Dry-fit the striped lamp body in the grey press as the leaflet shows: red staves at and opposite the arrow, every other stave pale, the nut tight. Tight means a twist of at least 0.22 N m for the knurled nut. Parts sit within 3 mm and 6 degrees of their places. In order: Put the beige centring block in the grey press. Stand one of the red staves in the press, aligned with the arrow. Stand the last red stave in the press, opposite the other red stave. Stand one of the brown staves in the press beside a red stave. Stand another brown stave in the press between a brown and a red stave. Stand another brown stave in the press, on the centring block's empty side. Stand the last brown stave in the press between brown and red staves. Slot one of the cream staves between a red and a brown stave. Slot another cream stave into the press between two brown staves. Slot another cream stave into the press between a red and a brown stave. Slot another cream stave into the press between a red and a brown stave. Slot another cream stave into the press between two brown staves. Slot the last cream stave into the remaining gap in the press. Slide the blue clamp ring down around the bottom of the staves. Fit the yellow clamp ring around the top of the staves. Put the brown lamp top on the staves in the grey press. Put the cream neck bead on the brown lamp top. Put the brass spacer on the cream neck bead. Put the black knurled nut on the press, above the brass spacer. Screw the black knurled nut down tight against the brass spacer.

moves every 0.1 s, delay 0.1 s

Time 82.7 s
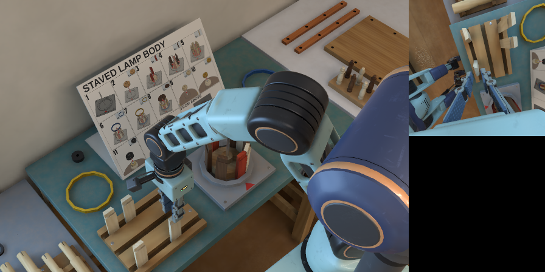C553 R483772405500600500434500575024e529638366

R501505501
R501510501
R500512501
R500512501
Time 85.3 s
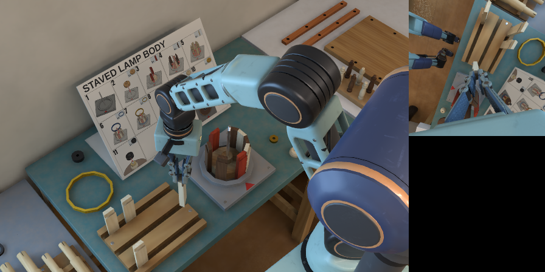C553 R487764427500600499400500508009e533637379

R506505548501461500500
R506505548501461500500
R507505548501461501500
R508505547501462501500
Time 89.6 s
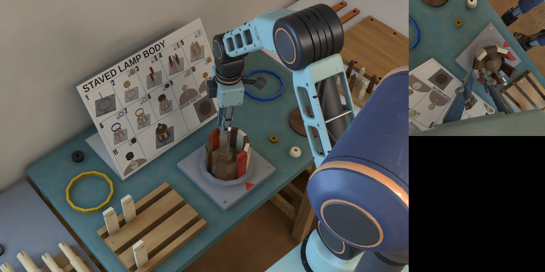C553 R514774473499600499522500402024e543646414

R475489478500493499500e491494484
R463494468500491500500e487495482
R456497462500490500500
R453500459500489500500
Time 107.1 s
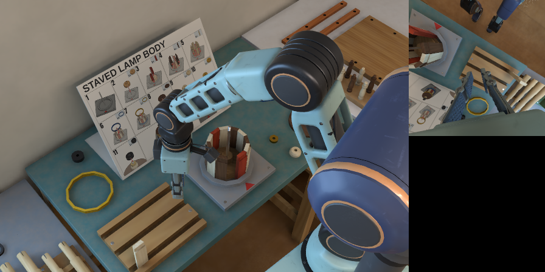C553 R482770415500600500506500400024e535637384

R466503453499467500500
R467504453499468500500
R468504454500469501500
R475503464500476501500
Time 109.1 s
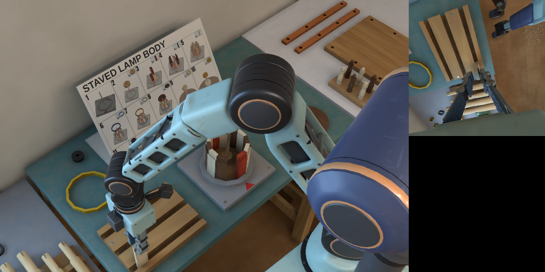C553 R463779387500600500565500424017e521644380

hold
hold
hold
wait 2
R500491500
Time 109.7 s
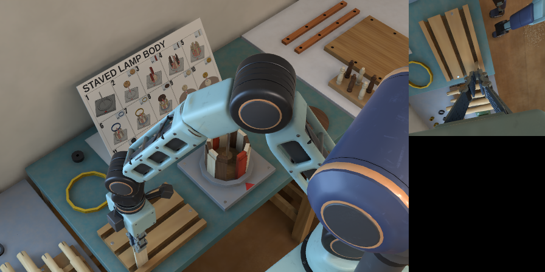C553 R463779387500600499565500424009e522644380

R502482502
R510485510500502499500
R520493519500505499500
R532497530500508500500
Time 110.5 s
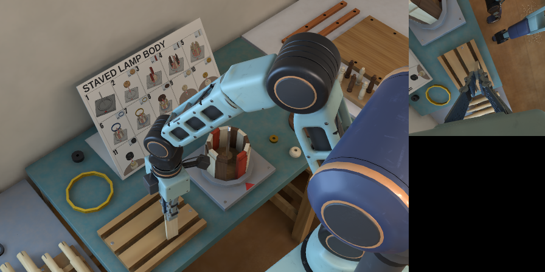C553 R483773407499600499551500414009e536637384

R545498543500512499500
R545498543500511499500
R545498543501511499500
R545498543501511500500
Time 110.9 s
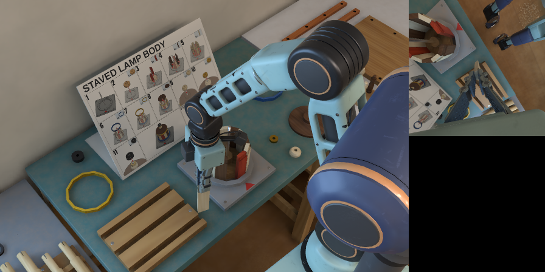C553 R503772426499600499536499407009e545635389

R543499541501511500500e508500510
R535499533500509499500
R523499522500506499500
R512500511
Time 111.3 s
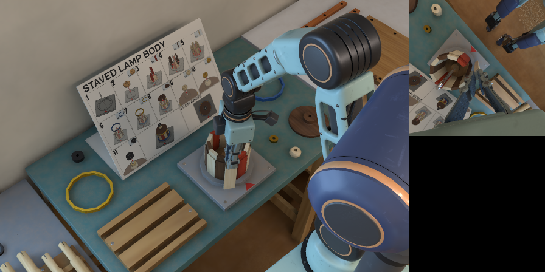C553 R520771442498600499522499402009e549634393

hold
hold
hold
hold
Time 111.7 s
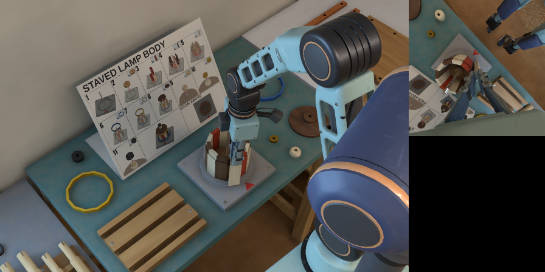C553 R521771444499600499520499402009e550634394

hold
R498499506500501500500
R497500511500502500500
R498501512
R498502510
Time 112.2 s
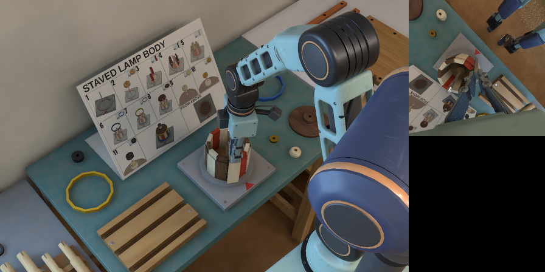C553 R521771447499600499519499402009e549635396

R499503506501500500500
R500505502
R500508500
R500510500
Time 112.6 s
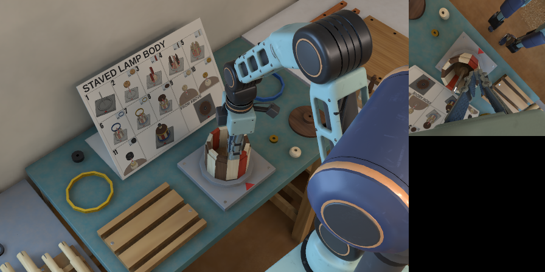C553 R520772449499600500519500402009e548636398

R500509500
R500506499
R500503499
hold
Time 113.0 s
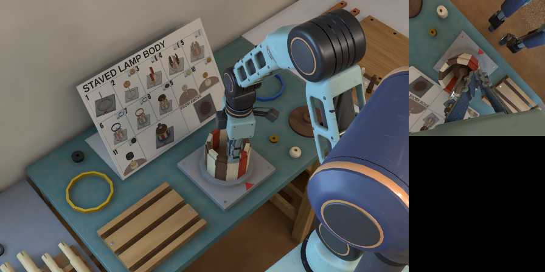C553 R520776449499600500519500402009e546638400

hold
R500500500500500500515
hold
hold
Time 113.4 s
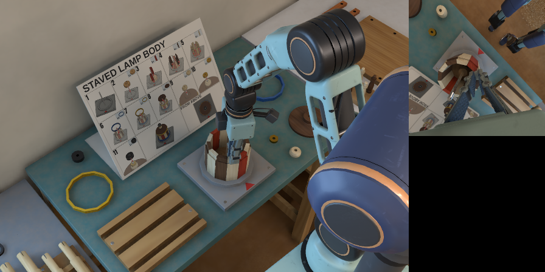C553 R520776449499600500519500402013e546638400

hold
hold
hold
R501490500
R503481502500502501510
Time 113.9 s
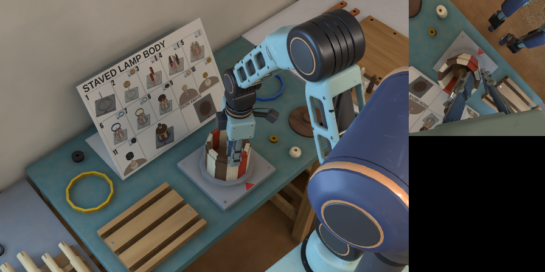C553 R520775449499600500519500402024e547637399

R513480507499506503500
R524486515499509506523
R533495526499513508500
R538503535499515509517
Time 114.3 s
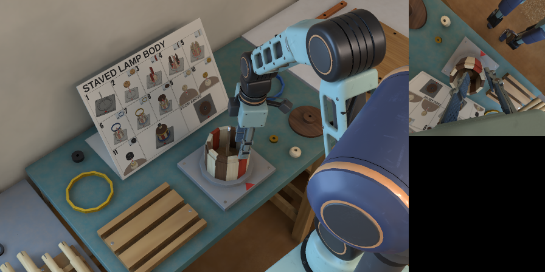C553 R527769453492600500508500400047e553635397

R537508543500516509500
R532511548501516509522
R526514551502517510500
R521516555503517510523
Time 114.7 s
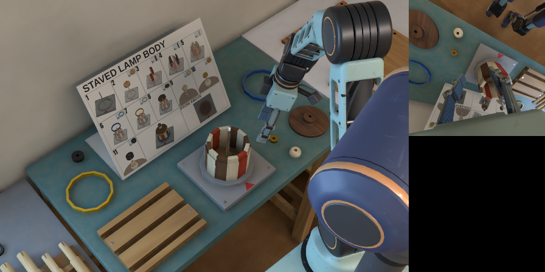C553 R542772473478598503484499401073e559639409

R516517557504517509500e513524538
R512518558504517509523e513526536
R509519558505518509500e516528533
R509520559506518509522e518530531
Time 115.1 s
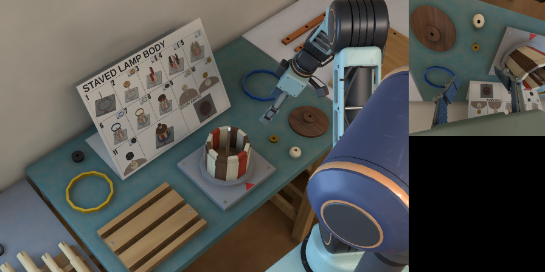C553 R550781501466593516456499410104e568653430

R508521557506517509500e519531529
R509523556507517509522e520533527
R511526553508517508500e522534525
R511529547508517507514e525535522
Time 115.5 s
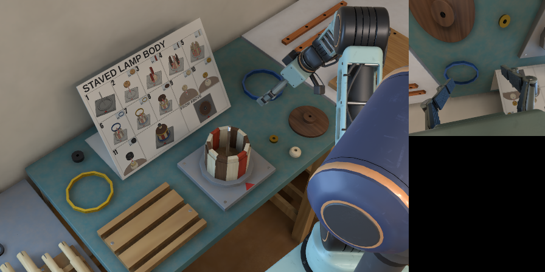C553 R553790523461587530437499422129e573664440

R509528533506514505500
R505523518505509504500
R500512508504505502500
hold
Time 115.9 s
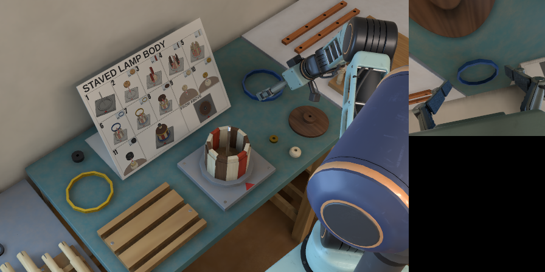C553 R557802535461581544424499435138e584678447

hold
hold
R500500500
hold
R498503501
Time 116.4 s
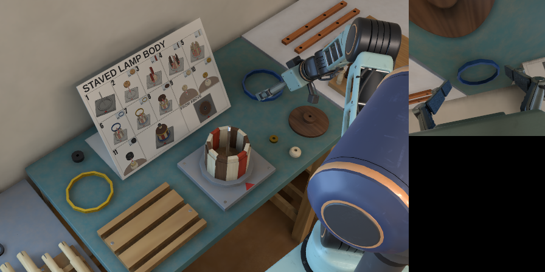C553 R557801535461581544424500435138e584678447

R496508503
R494513505
R493515507
R491513509
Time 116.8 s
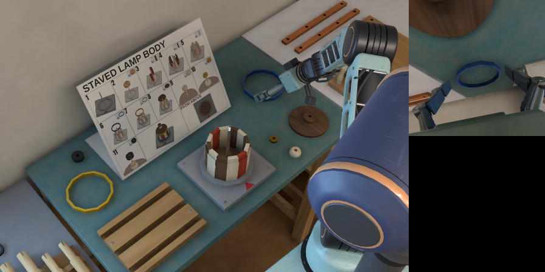C553 R555806537461581544424500435138e583682450

R489508512
R489503514
R489501513
R491500511
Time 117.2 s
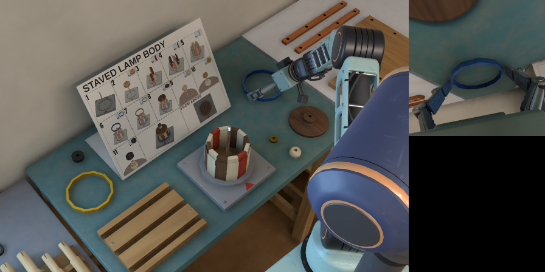C553 R551808542461581544424500435138e580686452

R494500507
R497500504
hold
hold
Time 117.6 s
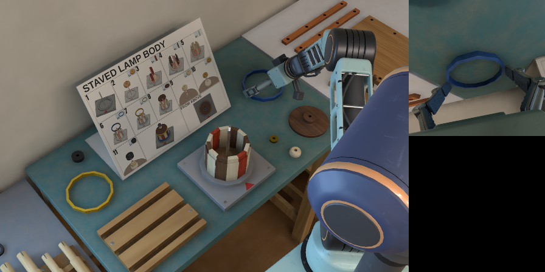C553 R548809545461581544424500435138e576688453

R500500500500500500485
hold
hold
R500500500
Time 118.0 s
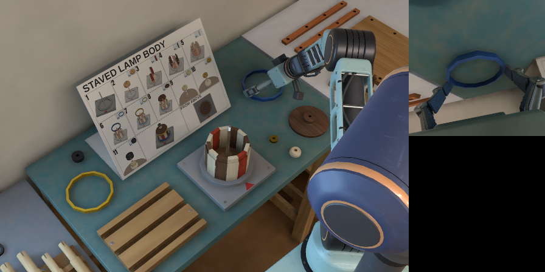C553 R548808545461581544424500435135e576688453

hold
hold
R499489499500499500500
R498477496500496500500
R496463488500492500500
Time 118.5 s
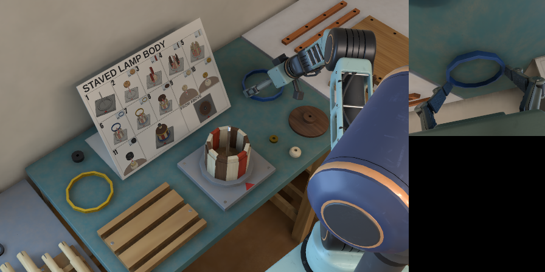C553 R548807545461581544425500434134e576687452

R491457478500488500500
R487455469499486500500
R484457461499484500500e495461477
R483461456499484500500
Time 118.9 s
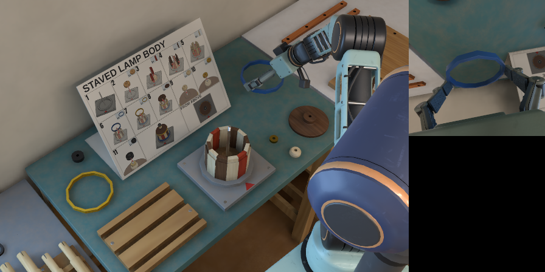C553 R545789536455581538436500423134e576672445

R481463454499484501500
R480465452499484501500
R480467451499483500500
R480469450499483500500
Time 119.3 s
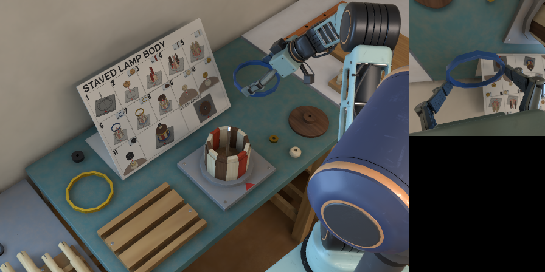C553 R536771514447581525458500409134e575653430

R479471448499484500500
R479473448499484500500
R478476447499484500500
R478482445499483501500
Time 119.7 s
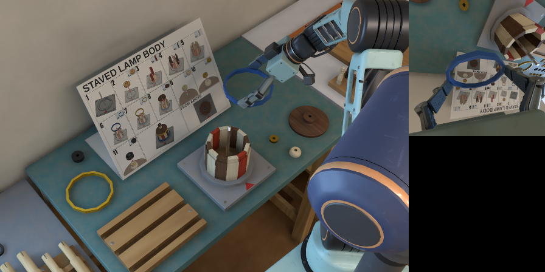C553 R529760494443581514477501403134e573645420

R478489445499484501500
R481501451499485500500
R483514458499486500500
R487529468499487500500
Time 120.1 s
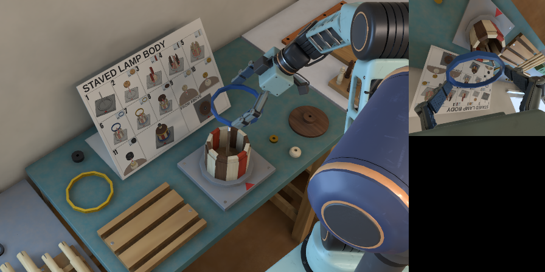C553 R519757469441581499502501400134e571638409

R492538478499488500500
R495536487499490500500
R498527495500493500500
R500514499e497509512
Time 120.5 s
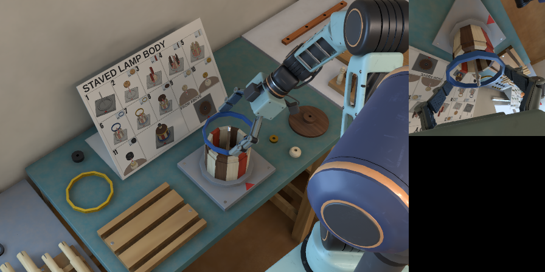C553 R516770461442581489518499402134e571643418

R500505499500499500500
hold
R501499500
R501500501
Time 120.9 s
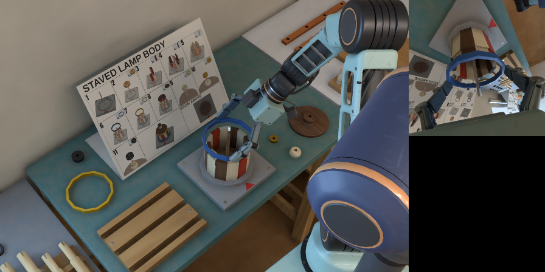C553 R516774461442581487521500402134e571646421

R501505501
R501510500500501500500
R500511500
R500511500
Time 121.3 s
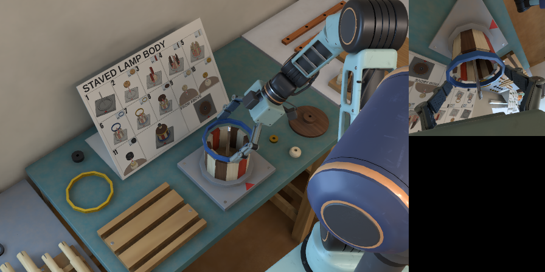C553 R516776461442581488521500402134e571647423

R500510500
R500510500
R500513500
R500518500
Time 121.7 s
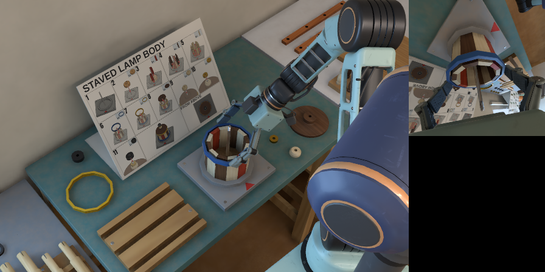C553 R516781461442581488520500402134e572649426

R500525500
R501529500
R501528500
R501524500
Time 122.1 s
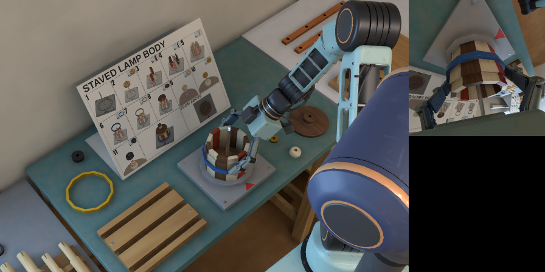C553 R516793461442581487521499402134e574659435

R500518500
R500511500
R500505500
hold
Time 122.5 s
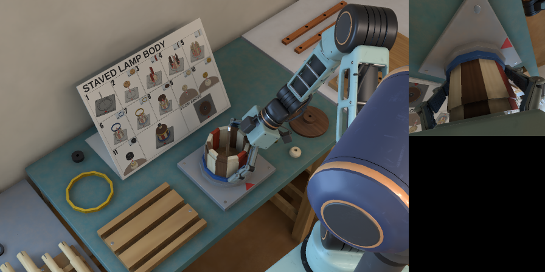C553 R516799461442581488520499402134e575663439

hold
R500500500501500500510
hold
R500501500500500500500
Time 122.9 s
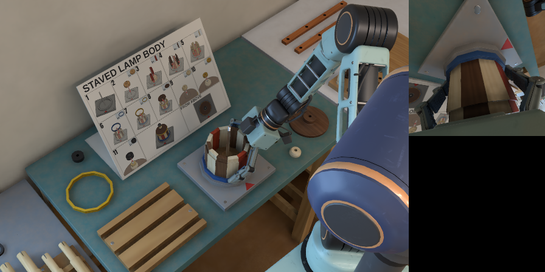C553 R516800461442581488520500402136e575663439

hold
hold
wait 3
R505489501
R510476502
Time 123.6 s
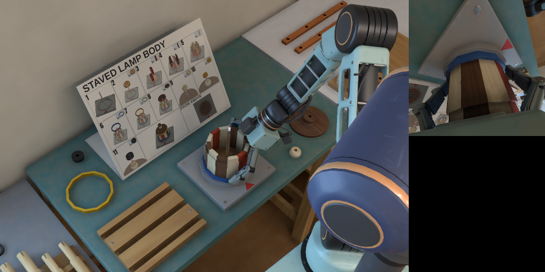C553 R516800461442581488520500402138e575662438

R516461503e497471474
R519452503e496467467
R515454503
R508462501500500499500
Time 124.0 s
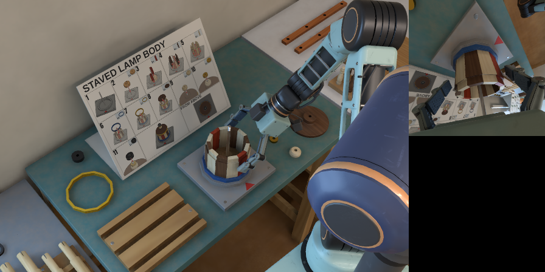C553 R522785462442581489520500402138e575652428

R490475497500500497500
R471486491500499495500
R455498485501499493500
R446505481502500491500
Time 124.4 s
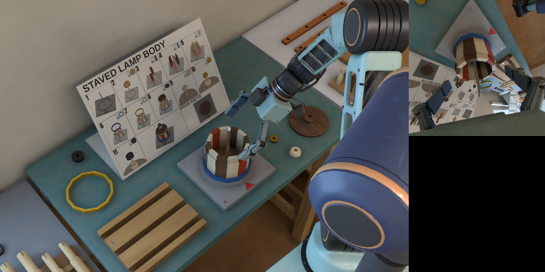C553 R519773461446583489520500402138e570644418

R444510477502500491500
R444512476502500491500
R446514476502500491500
R445516476502500491500
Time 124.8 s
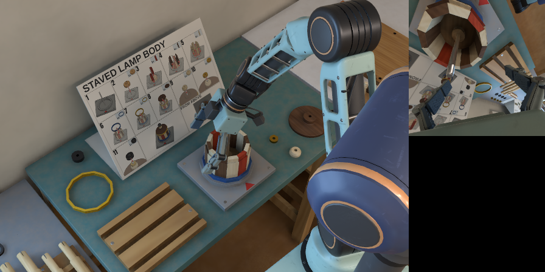C553 R495776451458590491520500402138e554643414

R446517475502500491500
R446517476502500491500e444514480
R446518476502500492500e442518476
R444519476502500491500e443523474
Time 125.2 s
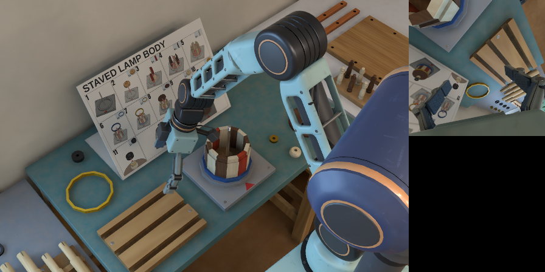C553 R472784441471595493520499402138e532648409

R444519479503500491500e446529473
R444518483503500491500e449534473
R444518489502500492500e452541478
R445518496502500492500e457547485
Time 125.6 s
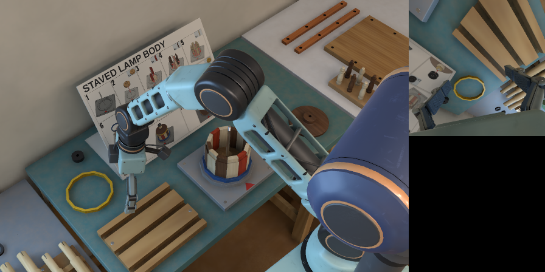C553 R447792432485599496521499402138e508661397

R453517508502500493500e465551495
R461514519502500494500e475552506
R475511524502500496500e484544512
R486509525502501497500
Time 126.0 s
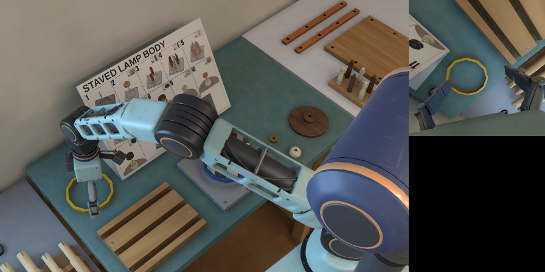C553 R427799434497600498521499402138e492683395

R494505515
R499501505500500501500
R500499501
hold
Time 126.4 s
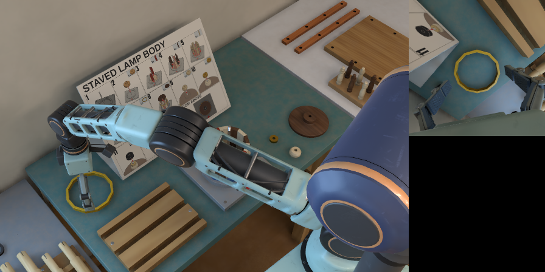C553 R423802440500600499520499402138e489693399

hold
R499505500
R499511499
R500515500
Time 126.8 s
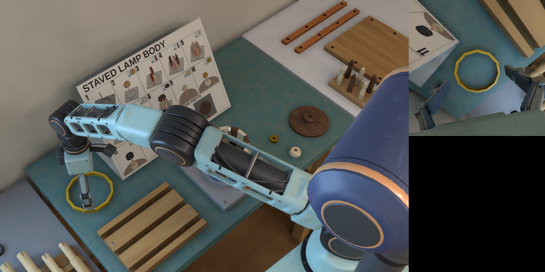C553 R423803441500600500520500402138e489694399

R500514500
R500511500
R500507500
hold
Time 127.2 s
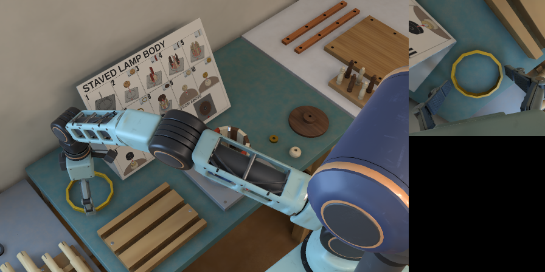C553 R423808441500600500520500402138e488697399

R500501500
hold
R500501500500500500477
hold
R500500500
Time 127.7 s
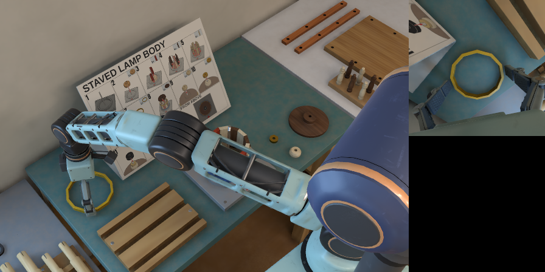C553 R423809441500600500520500402138e488697399

hold
hold
hold
hold
hold
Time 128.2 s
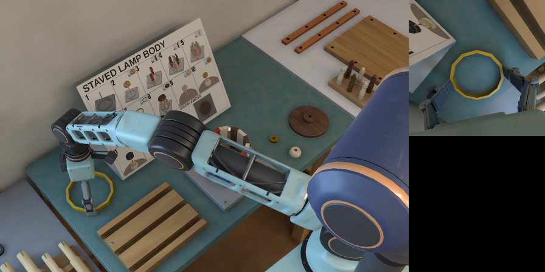C553 R423809441500600500520500402126e488697400

R502491494500501500500
R505482486500504500500
R514473478501507500500
R525468474500510499500
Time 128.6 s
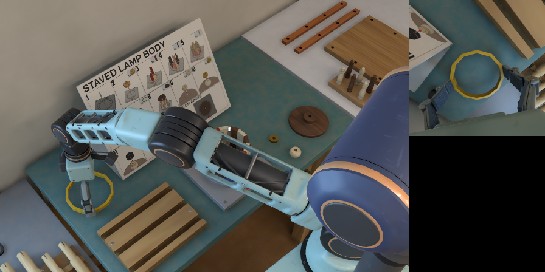C553 R424804437499600500516500401126e489692397

R535464481499512499500
R543464492499512499500
R549462504499513499500e528454489
R550461511499513499500
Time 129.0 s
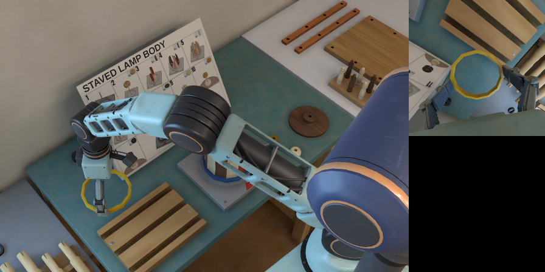C553 R441789430499600500499500400126e497670389

R550461515499514499500
R550462519500514499500
R549461522500513499500
R548462523500513498500
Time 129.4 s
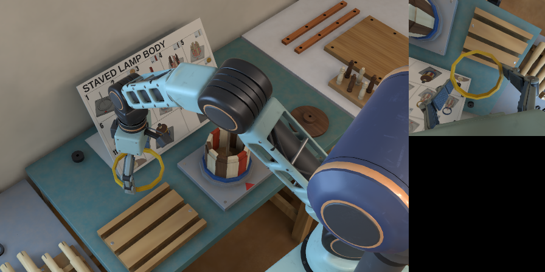C553 R465770438498600500476500403126e516649386

R549463524499514498500
R550464525499514499500
R551468525500514499500e528484498
R553473526500514499500e525487499
